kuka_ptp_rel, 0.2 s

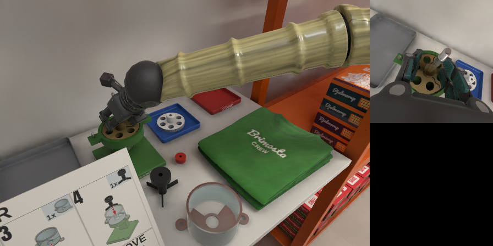R joints 132 22 58 99 87 44 63, 860 62 169, 66 24 -71, 34 -94 0, 51. Torso joints 397. Base. Camera 314 109 558, 71 -32 -63, -43 -90 -2

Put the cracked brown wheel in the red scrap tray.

PTP_REL {A1 0.03, A2 0.03, A3 0.01, A4 0.04, A5 0.05, A6 0.02, A7 -0.03}
GRIP(18.0)
